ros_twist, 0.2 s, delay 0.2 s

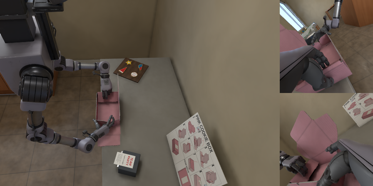R 300 -51 73, 16 98 -14, 98 -13 16, 96, tips 14 -19 120, 26 104 125, 5 109 125, -11 40 66, -27 38 60. L 337 166 57, 0 -11 -99, 5 99 -11, 37, tips 15 -21 124, 23 -73 125, 5 -73 125, -11 -40 67, -27 -38 59. Base. Camera 266 -819 1252, 22 61 -76, 97 -24 8

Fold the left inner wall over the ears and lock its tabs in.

right_twist: {linear: {x: 0.000, y: 0.000, z: 0.000}, angular: {x: 0.00, y: 0.00, z: 0.00}}
right_gripper: {position: 0.096}
right_thumb: {thumb_x: 0.000, thumb_y: 0.000, thumb_z: 0.000}
right_index: {index_x: 0.000, index_y: 0.000, index_z: 0.000}
right_middle: {middle_x: 0.000, middle_y: 0.000, middle_z: 0.000}
right_ring: {ring_x: 0.000, ring_y: 0.000, ring_z: 0.000}
right_little: {little_x: 0.000, little_y: 0.000, little_z: 0.000}
left_twist: {linear: {x: 0.001, y: 0.009, z: -0.008}, angular: {x: -0.09, y: 0.01, z: -0.06}}
left_gripper: {position: 0.027}
left_thumb: {thumb_x: 0.005, thumb_y: -0.013, thumb_z: -0.005}
left_index: {index_x: 0.002, index_y: -0.012, index_z: -0.002}
left_middle: {middle_x: 0.000, middle_y: 0.017, middle_z: -0.004}
left_ring: {ring_x: 0.000, ring_y: 0.000, ring_z: -0.009}
left_little: {little_x: 0.001, little_y: 0.000, little_z: -0.006}
cmd_vel: {linear: {x: 0.000, y: 0.000}, angular: {z: 0.00}}
